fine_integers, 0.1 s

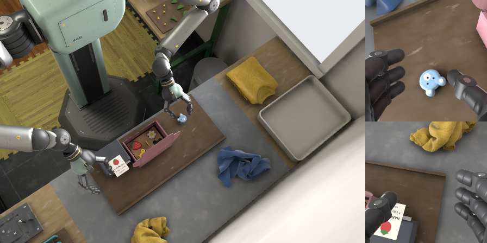R 559 -248 212, 69 19 -70, 26 -96 0, 70, tips 0 -44 145, 23 43 147, 0 43 146, -23 43 147. L 481 201 89, 74 -1 -68, -29 -91 -30, 51, tips 0 35 145, 23 -33 147, 0 -33 147, -23 -33 147. Base. Camera 837 -249 1484, -21 29 -93, 60 79 11
55920,-24765,21215,-27770,-3714,-11763,6951,0,-4447,14475,2303,4261,14676,0,4274,14629,-2303,4301,14701,48080,20062,8893,-26695,5877,-11741,5053,0,3500,14505,2303,-3348,14663,0,-3323,14665,-2303,-3350,14691,0,0,0

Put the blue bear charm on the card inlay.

55941,-24780,21194,-27771,-3711,-11760,7015,0,-4485,14475,2303,4290,14677,0,4306,14630,-2303,4334,14702,48157,20065,7779,-26364,4297,-12391,5061,0,3493,14512,2303,-3328,14664,0,-3329,14667,-2303,-3375,14694,-3,0,2
